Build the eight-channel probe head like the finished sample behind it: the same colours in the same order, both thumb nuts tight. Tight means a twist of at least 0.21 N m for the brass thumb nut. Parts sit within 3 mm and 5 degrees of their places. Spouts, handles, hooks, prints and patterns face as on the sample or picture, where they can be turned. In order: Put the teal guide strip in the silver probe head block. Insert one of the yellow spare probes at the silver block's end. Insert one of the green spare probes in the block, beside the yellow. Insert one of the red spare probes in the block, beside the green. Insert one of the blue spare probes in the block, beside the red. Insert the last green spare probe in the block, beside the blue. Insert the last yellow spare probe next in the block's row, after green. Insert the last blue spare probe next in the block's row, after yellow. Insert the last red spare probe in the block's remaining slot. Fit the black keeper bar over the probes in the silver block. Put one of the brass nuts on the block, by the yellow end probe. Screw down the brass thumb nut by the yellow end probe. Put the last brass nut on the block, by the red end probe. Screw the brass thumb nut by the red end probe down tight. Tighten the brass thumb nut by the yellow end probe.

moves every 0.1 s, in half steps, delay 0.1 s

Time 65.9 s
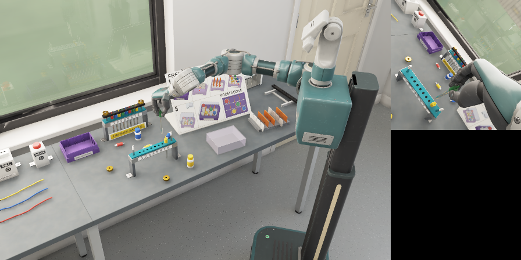C537 R468723573493600507417491555005t515536624i524555625m505557625r490543556l478542551e543690622

Rl501499501
hold
hold
Rl501499501
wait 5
R503514496
R503532496499500503500
R504552498
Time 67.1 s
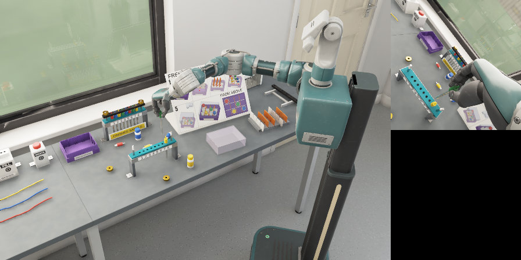C537 R468726573493600507417490555005t515536624i524555625m505557625r490543556l479541552e543692622

R504560498499500503500
R503552496
R503540496
R503540496e504518503
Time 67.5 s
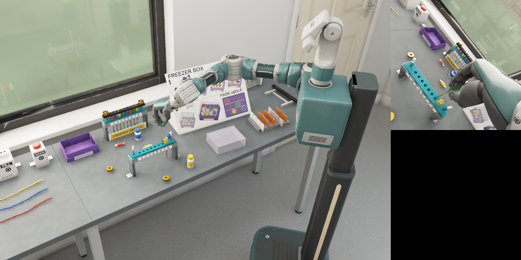C537 R468736573492599506417490555005t515536624i524555625m505557625r490543556l479541552e543698623

R501550497e503520501
R502560499e505530502
R502566499e506536499
R503568496e505534497
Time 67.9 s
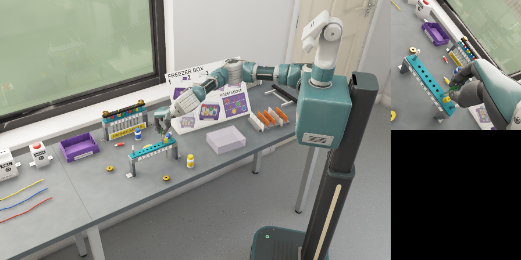C537 R468748573492599506417490555005t515536624i524555625m505557625r490543556l479541552e544704623

R503564496e504530495
R503546496
R503530496498500501500
hold
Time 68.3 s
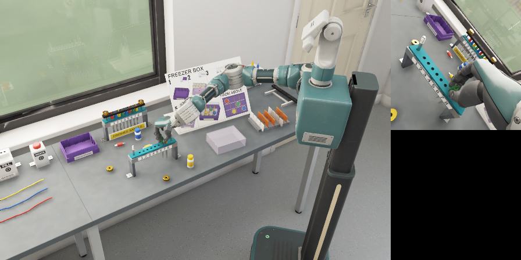C537 R468758573491599506417489555004t515537624i524555625m505557625r490543556l479541552e545708623

hold
hold
Rt500510497i499494498m500494498l500499501
Rt500503499i500498499m500498499
Rt500499500i500501500m500501500l500501500
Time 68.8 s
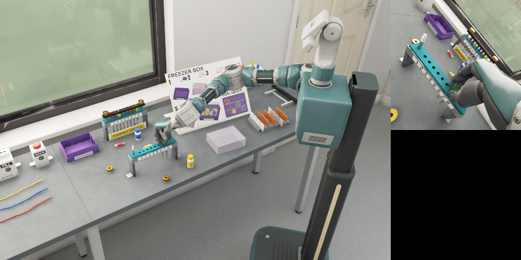C537 R468759573491599506418489556005t515537624i524555625m505557625r490543556l478540552e545709623

Rt500499500i500502500m500501500l500501500
Rt500498500i499502500m500501500
Rt500497500i499502500m500502500
Rt500494500i500507500m500505500r500499501l501500501
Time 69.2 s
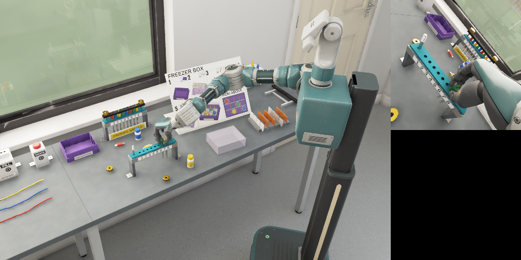C537 R468759573491599506417490555010t514534624i524558626m505560625r490543556l478541552e545709623

Rt500493500i500510499m501508499r500500503l501498503
Rm501508499r500499504l500499503
Rt501497500i500504500m501503500r500499503
Ri500500501r500497504l500500502
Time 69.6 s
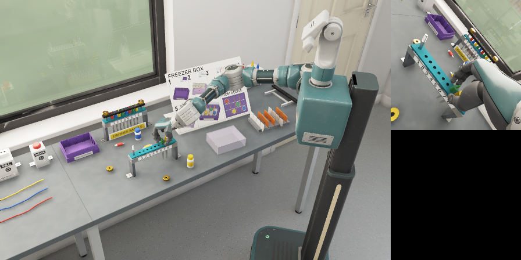C537 R468759573491599506417490555025t514528624i524568625m506568624r490542560l478540555e545709623

Rr500498504
R501496497r500499505l501500502
R501482497r500500502l501500502
R501464497r500500502
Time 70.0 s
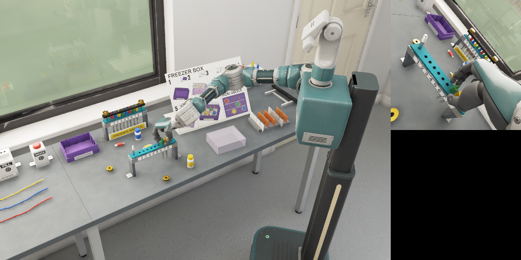C537 R468758573491599506417490555025t515527624i524567626m506567625r490540565l478539558e545708623

R502432499l500500502
R504408503e495454507
R505392513e496440513
R507394530
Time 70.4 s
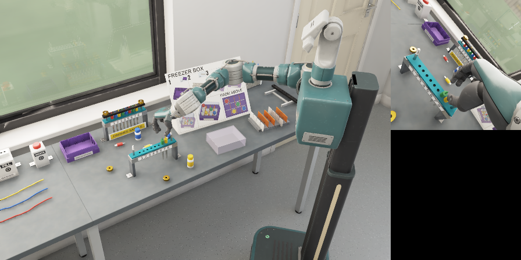C537 R468741574491599505417489555025t515527624i524567626m506567625r490540566l478539559e544699625

R511402551
R515412569501498502500
R518424583501498506500
R523436592502498512500
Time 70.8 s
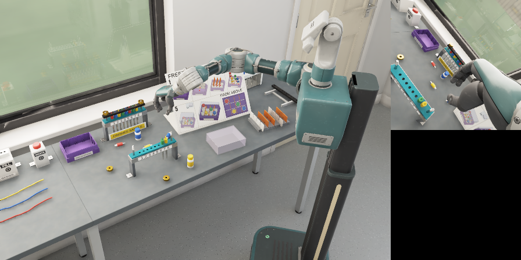C537 R471724585490599505417489555025t515527624i524567626m506567625r490540566l478539559e547693632

R526446597503498519500e565486586
R527454599504496525500e574488586
R529458600508496528500
R532462601509498527500
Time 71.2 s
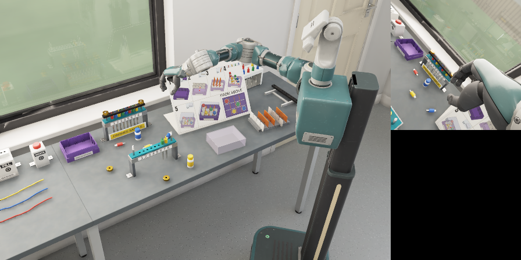C537 R476712609473596508419473552025t515527624i524567626m506567625r490540566l478539559e564689653

R534464600510498524500
R534466600510498520500
R535468599511498512500e588494551
R536470601511498503500
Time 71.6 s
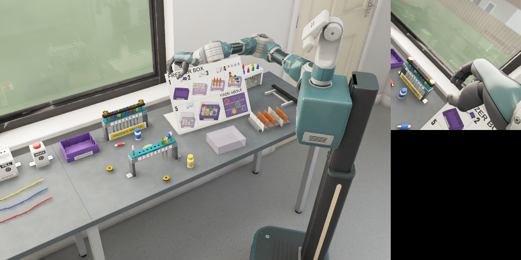C537 R482705631460590514423458548025t515527624i524567626m506567625r490540566l478539559e583690666

R541472600511498499500
R543476600509498495500
R547480599509498495500
R551484598507498496500
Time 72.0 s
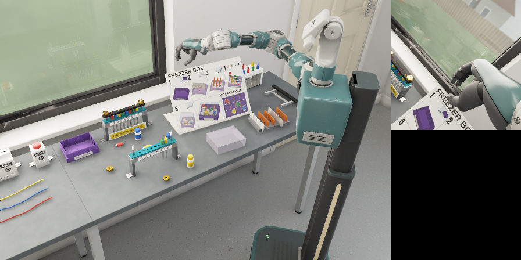C537 R491700653461590520422457544025t515527624i524567626m506567625r490540566l478539559e600689672

R556490595507498496500
R560494595509498495500
R564500593508498494500
R567504589508498494500
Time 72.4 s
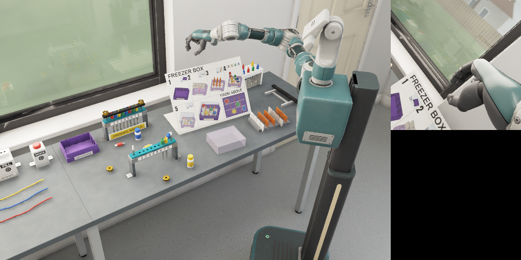C537 R503699673464590524419457541025t515527624i524567626m506567625r490540566l478539559e618689675

R571510585508498494500
R574516581508498494500
R577520579506498495500
R578522577505498493500e579502488
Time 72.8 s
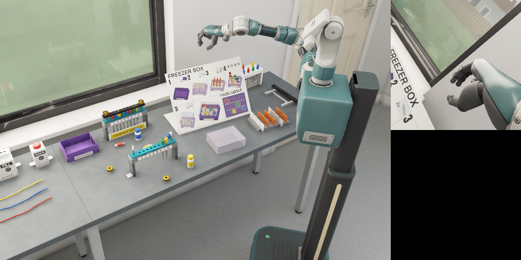C537 R518702691467590528417458537025t515527624i524567626m506567625r490540566l478539559e635688674

R581526573504500491500e576502485
R582530570502498490500e569504485
R582532568496498488500
R584534567490498485500
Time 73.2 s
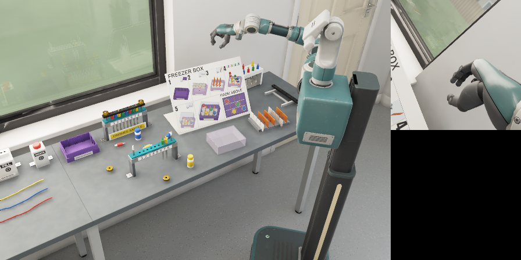C537 R533708705472592529414463535025t515527624i524567626m506567625r490540566l478539559e646688671

R584538567485498481500
R585538564480498479500
R584540562476498481500
R585544560477496485500
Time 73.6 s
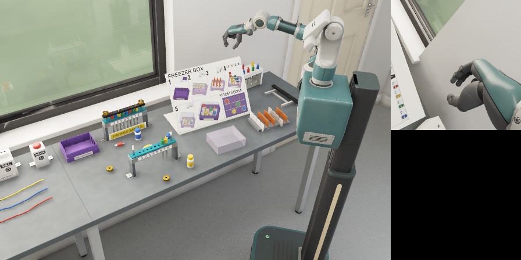C537 R553717720486598515409481538025t515527624i524567626m506567625r490540566l478539559e655688668

R584552558480496488500
R581558552486498491500e510508497
R574568547493498495500e510512497
R566578540496498497500
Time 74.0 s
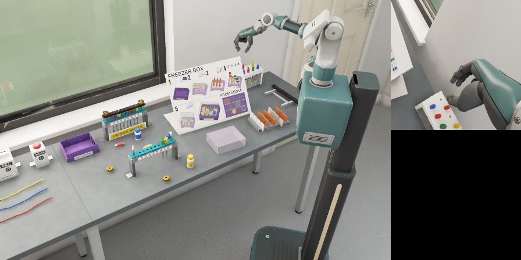C537 R568728730491600504408490538025t515527624i524567626m506567625r490540566l478539559e657688667

R551588530
R537592519
R521574510
R508550503
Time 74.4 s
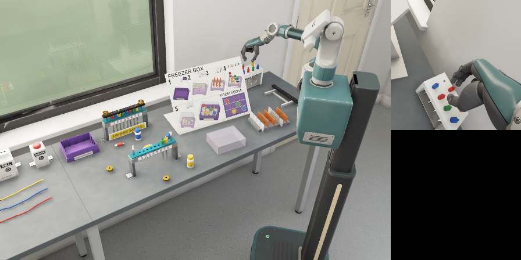C537 R578747737492600503408491537025t515527624i524567626m506567625r490540566l478539559e658690666

R501524497
hold
hold
hold
hold
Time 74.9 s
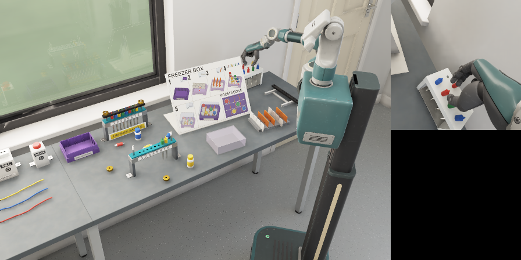C537 R578751737492600503407491537025t515527624i524567626m506567625r490540566l478539559e658690667

hold
R498498496
R497498495
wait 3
R502508499
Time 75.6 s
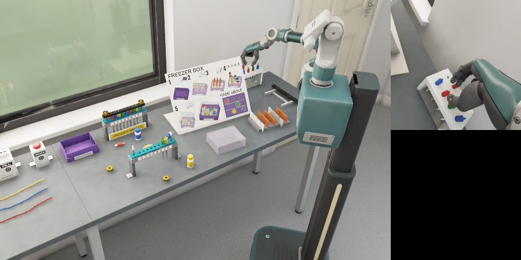C537 R578751737492600503407491537025t515527624i524567626m506567625r490540566l478539559e658690667

R502518499
R499528498
R499532498
R501532497
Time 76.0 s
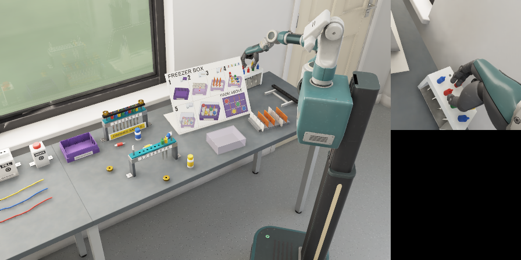C537 R578756737492600503407491537025t515527624i524567626m506567625r490540566l478539559e657691667

R503524496
R500512496
hold
hold
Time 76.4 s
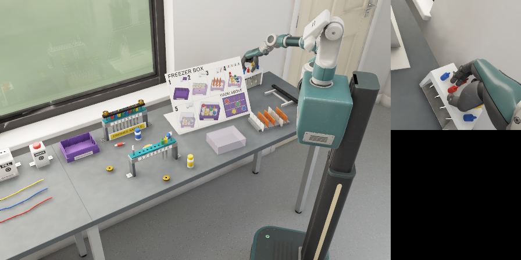C537 R578760737492600503407491537025t515527624i524567626m506567625r490540566l478539559e656691668

hold
Rt500503501i500494500m500496501
hold
Rt500504500i500494500m500495500
Rt500506500i500494500m500494500
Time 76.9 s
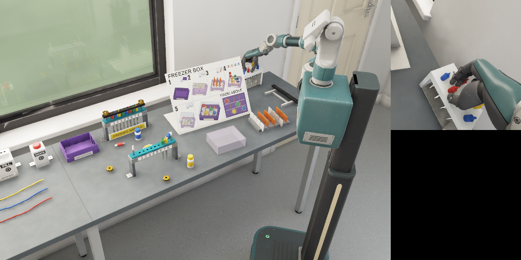C537 R578760737492600503407491537017t515530625i524561626m506563626r490540566l478539559e656691668

Ri500494500m500494500
Rt500505500i500493500m500494500
Rt500500499i500493499m500494499
Ri500499499m500494499
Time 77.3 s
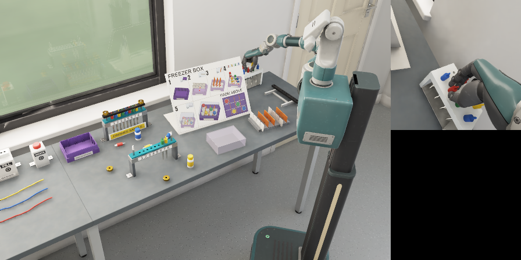C537 R578760737492600503407491537008t515533625i524555626m506557626r490540566l478539559e656691668

Rt500506499i499496499m500498499
Rt501514497i499496499m500498499r500501498l501500498
Rt501515496i499494498m500498498r500500497
Rm499496497l501501497
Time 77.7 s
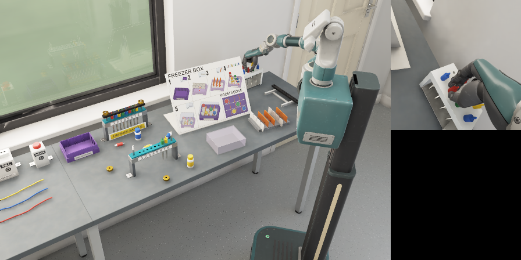C537 R578760737492600503407491537006t515535625i525555626m507556626r490540564l479540558e656691668

R501490497t501511496i498493497m499495497r500500497
R501474497t502510497r500500497l501500498
R500448496r500500497l500500498
R500424496
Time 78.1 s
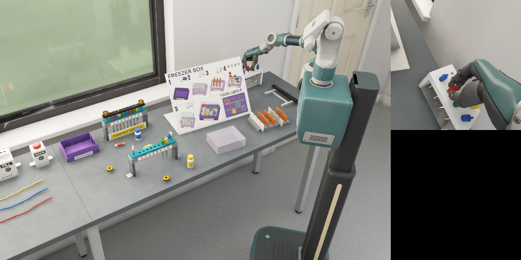C537 R578755737492600503407491537005t515535624i525554626m506556625r490540561l479540555e657691667

R501408497t502511497m500495498r500501497l500500498
R501402497
R493400495t502512497r500501497l500501498
R484396490t502512496l500501498e488502506
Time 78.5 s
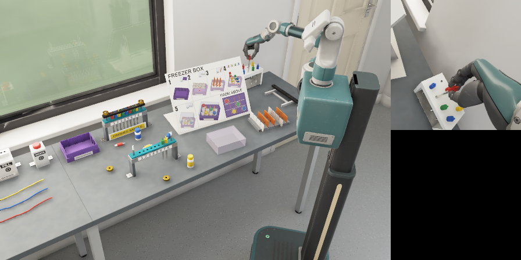C537 R578735737492600503408491537005t515535624i524554626m506556625r490541558l478540553e659689666

R463398481t502513496i498493497r500501498
R441408472i498492497m500494497l500501499
R422424462503500501500r500501499l500501499
R412436456509502504500r499502499
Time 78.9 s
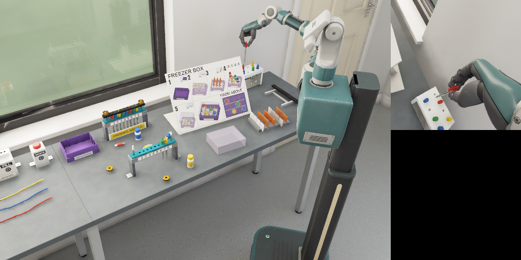C537 R567717732492600503408491537005t515536624i525554626m506556625r490542556l478542551e653689669

R408446453515502508500i497492497
R408452449519502510500
R406456445521500514500
R405458443523500518500
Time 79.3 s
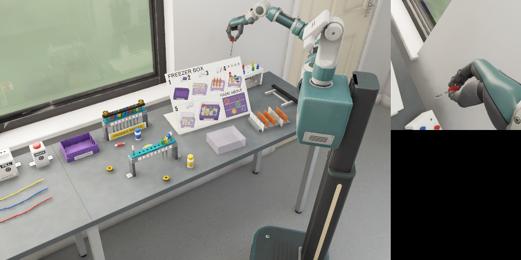C537 R547706723485598516409480537005t515536624i524555626m506556625r490543556l478542551e646688671

R407460442522502520500
R410462439518502522500
R410464439512500519500
R411466438507500514500
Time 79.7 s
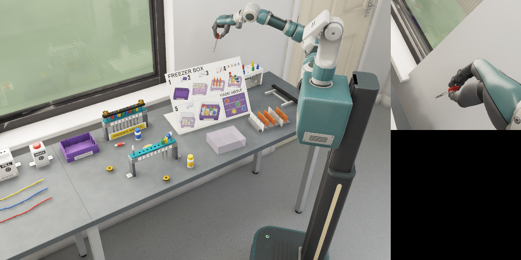C537 R527698712473592528413464534005t515536624i524555626m506556625r489543556l478542551e638688673

R411468433501500511500
R412468431498500510500
R415470427495502507500e422494502
R417474423495502507500e423492499
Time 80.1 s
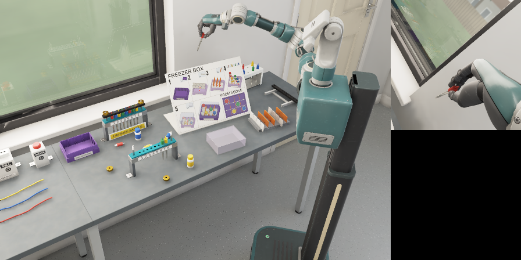C537 R508692698467590528416459535005t515536624i524555626m506556625r489543556l478542551e622688675

R422478419495502507500t503513496e426488496
R426484414494502505500e422496493
R429486411494502505500e422496489
R432494404494502505500
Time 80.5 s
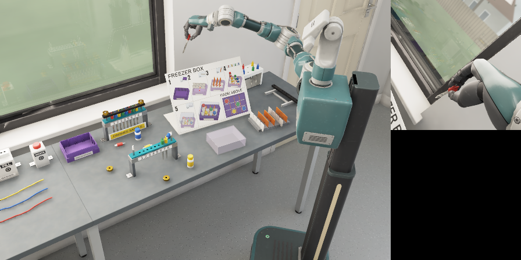C537 R494689683464590524418457538005t515535624i524555626m506556625r489543556l478542551e610687674

R439498401494502505500
R447502397494502505500
R453508396491502505500t502514496i498491497
R456512394491502505500e435502475
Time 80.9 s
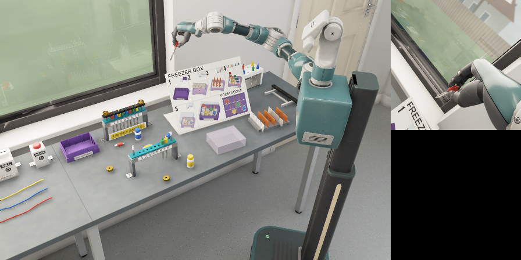C537 R479690660461590520420456542005t515536624i524555626m506556625r489543556l478542551e591687669

R462516391493502504500t502515495e439500473
R467520389493502504500e440502470
R471524389492502502500e437504465
R475526391490502498500i497490496
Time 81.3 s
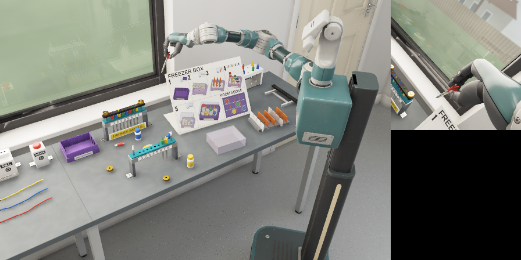C537 R472694638459590516422457546005t515536625i524555626m506556625r489543556l478542551e578687663

R479528389489502492500
R481530390489504483500
R483532389491504478500e427490437
R483534389492504475500
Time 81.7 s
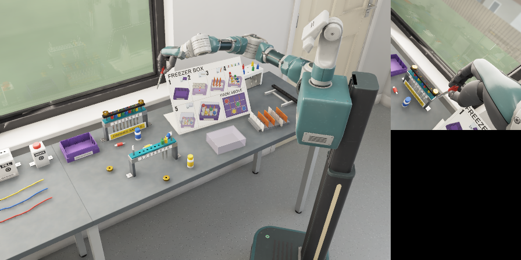C537 R467701615469595510420468550005t515536625i524555626m506556625r489543556l478542551e563687652

R486534390492504472500
R489538391495504473500
R490538390497504477500
R492540389500504482500e448500412
